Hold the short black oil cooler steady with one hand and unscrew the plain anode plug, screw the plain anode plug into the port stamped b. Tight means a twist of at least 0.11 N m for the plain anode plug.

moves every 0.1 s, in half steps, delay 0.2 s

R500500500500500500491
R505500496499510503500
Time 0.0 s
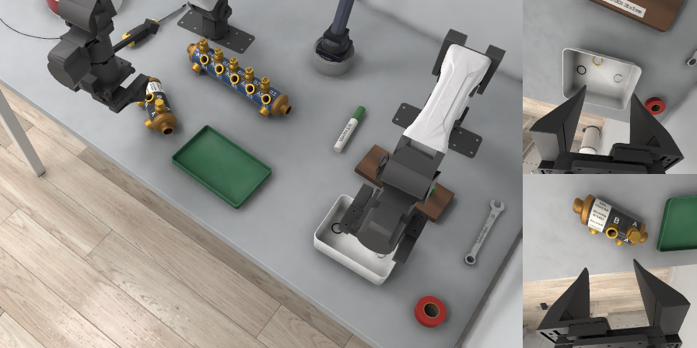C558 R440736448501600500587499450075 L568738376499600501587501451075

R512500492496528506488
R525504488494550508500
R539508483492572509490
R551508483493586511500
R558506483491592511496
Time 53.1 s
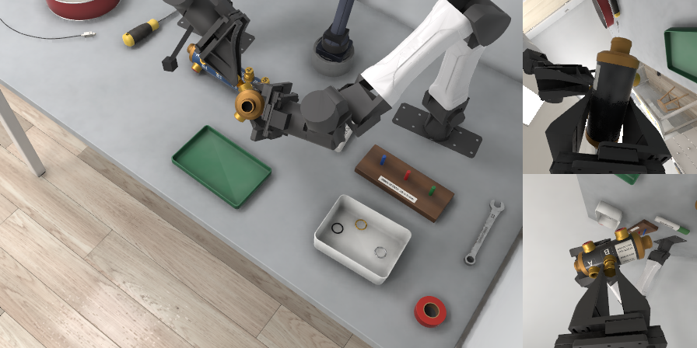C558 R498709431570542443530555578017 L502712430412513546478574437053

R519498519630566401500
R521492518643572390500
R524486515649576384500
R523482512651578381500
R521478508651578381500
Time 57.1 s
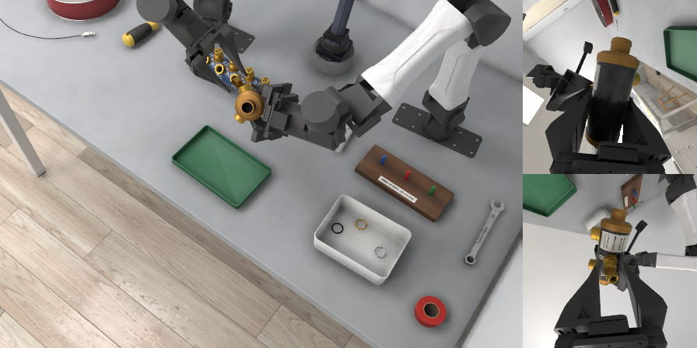C558 R499708431572541444565488575042 L502712430412513546478574437053

R501480489339412626500
R500480494347418619500
R497486499364428605490
R499494503397444578500
R500502506431462552500
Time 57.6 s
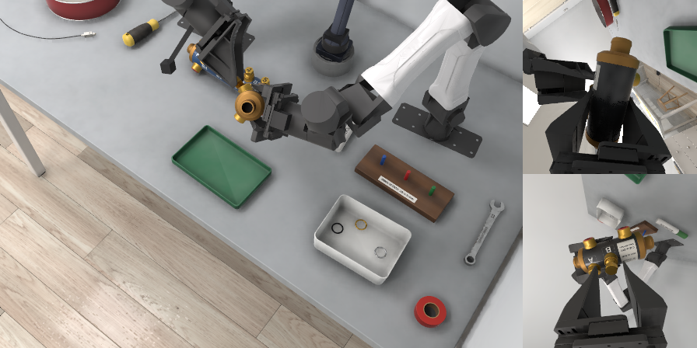C558 R498708431572541444511573567042 L502712430412513546478574437053

hold
hold
hold
R501490502487494504500
hold
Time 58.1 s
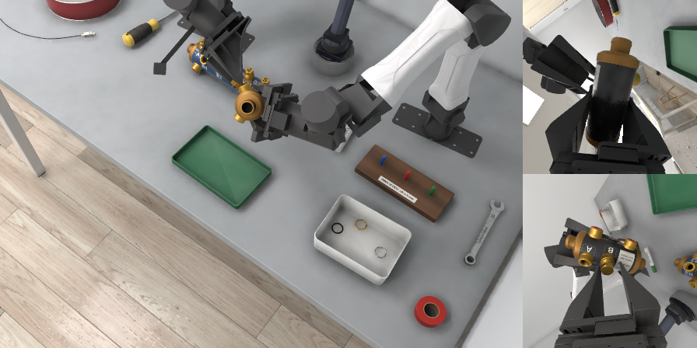C558 R498710432571542444479589541032 L502712430412513546478574437053

hold
hold
R501496504494498500483
hold
hold
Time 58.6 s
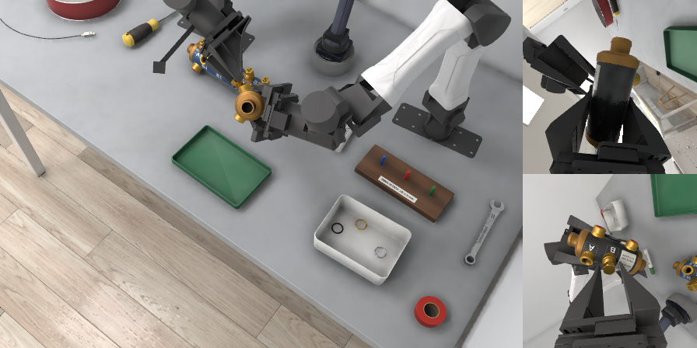C558 R498709431571542444477590538031 L502712430412513546478574437053

R501496502496498499497
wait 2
R502502506517508486500
R501510510553528462500
R507514515591546437500
R513512521625562411500
R516508522649574395500
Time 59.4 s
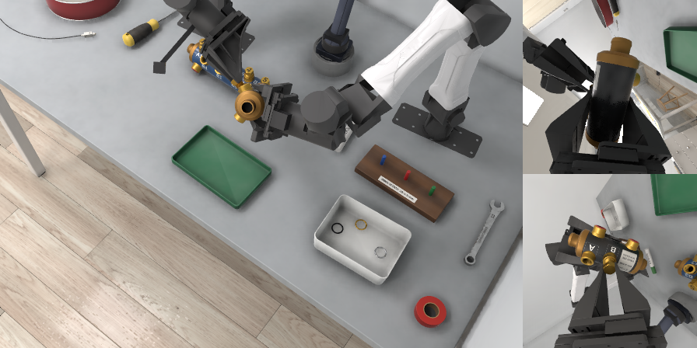C558 R499709432572541444485588545017 L502712430412513546478574437053

R515502520660582385500
R515496520666584378500
R516490516667586374500
R517486513668586371500
R518482511668586370500
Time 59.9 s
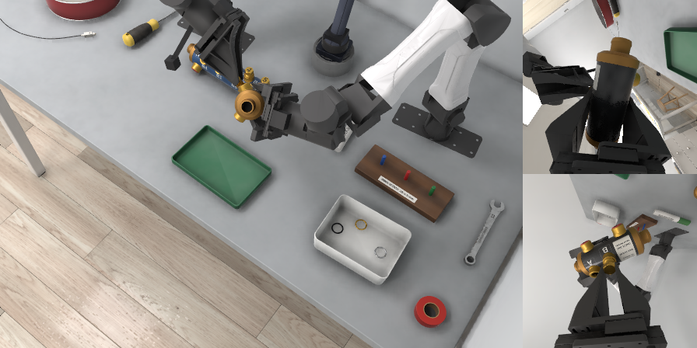C558 R498708432572542445547530583017 L502712430412513546478574437053

R516478503667586368500
R513472494665586366500
R509474489665586366500
R506478485663586367500
R501478485659586368500
